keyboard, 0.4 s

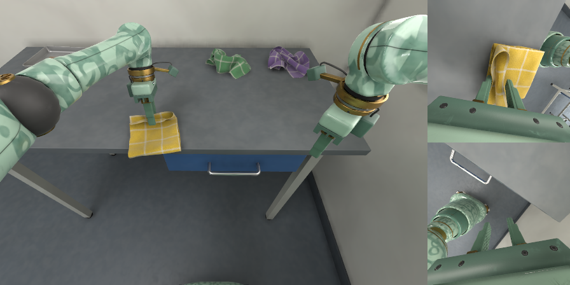R 235 338 255, -1 100 1, 71 0 70, 36. L -190 428 429, 4 95 -32, 12 -32 -94, 30. Base. Head 0 52. Camera 1323, 0 79 62, 100 0 0

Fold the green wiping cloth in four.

L> a2 w20 i9 j1 z6
